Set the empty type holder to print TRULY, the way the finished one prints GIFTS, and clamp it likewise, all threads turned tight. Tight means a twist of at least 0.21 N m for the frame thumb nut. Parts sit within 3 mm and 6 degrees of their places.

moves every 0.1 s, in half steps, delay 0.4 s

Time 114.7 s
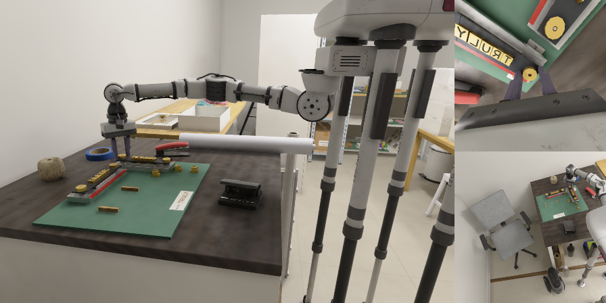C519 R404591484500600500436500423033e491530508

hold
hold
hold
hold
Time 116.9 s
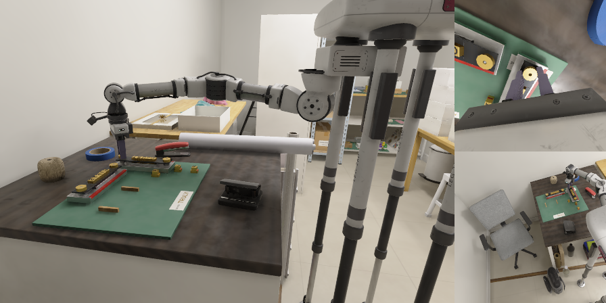C519 R404591484500600500468500595027e491528507

R500500500500610503500
R500500500498612501500
R500500500498612501500
R500500500498610501500
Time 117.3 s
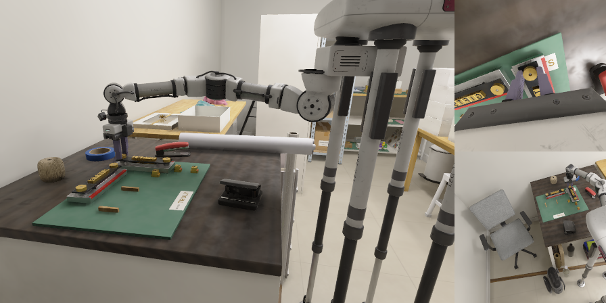C519 R404591484500600500546500589027e491527507

R500500500498610501500
R500500500498610501500
R500500500498612501500e498486494
R500500500498604501510
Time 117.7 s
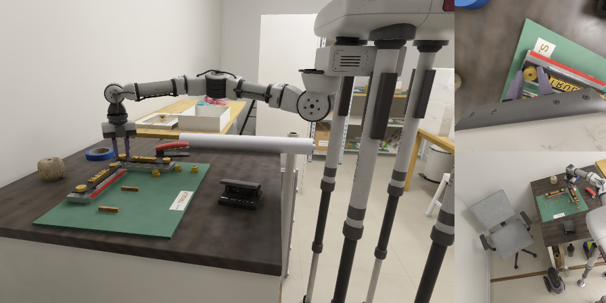C519 R404591484500600500596500528027e491526507

R500500500500566500506
hold
R500500500500504500500
R500500500500494500500
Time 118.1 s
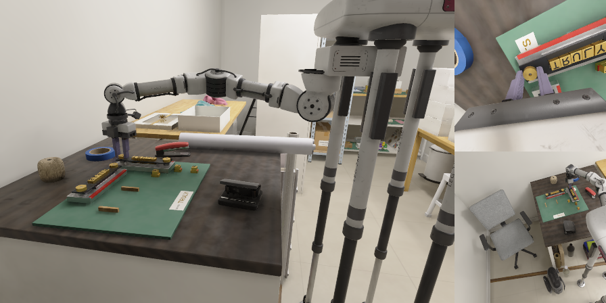C519 R404591484500600500587500450027e491524506

R500500500500456500500
R500500500502414499500
R500500500502392499500
R500500500502390499500
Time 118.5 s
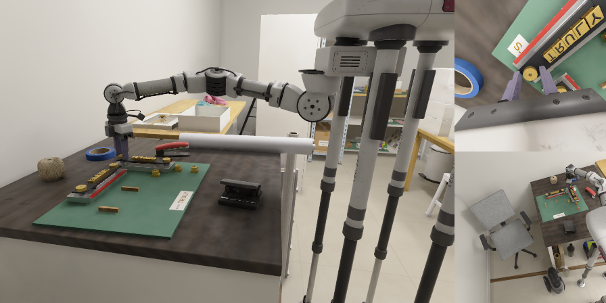C519 R404591484500600500576500435033e491523506

R500500500500390500500
R500500500500390500500
R500500500502388499500
R500500500502388499500
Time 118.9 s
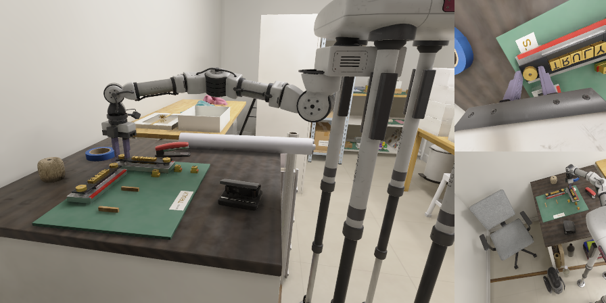C519 R404591484500600500599500490033e491525506

R500500500502390499500
R500500500500390500500
R500500500500390500500
R500500500502390499500
